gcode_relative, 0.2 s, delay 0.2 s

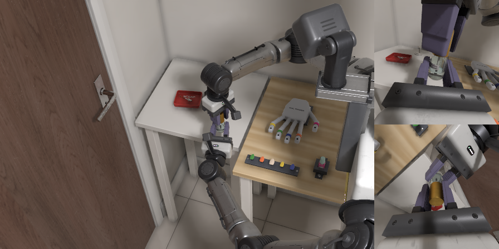R 494 -266 937, 0 1 -100, 52 85 1, 26. L 492 -266 887, 8 -98 19, -100 -8 1, 31. Base. Camera 166 752 2131, 27 -61 -75, -95 -29 -11

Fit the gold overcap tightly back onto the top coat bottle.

T1 G91 G1 X-0.3 Y-0.3 Z-2.0 A0.0 B0.0 C0.0 S0.0
T2 G91 G1 X0.0 Y0.0 Z0.0 A0.0 B0.0 C0.0 S0.2
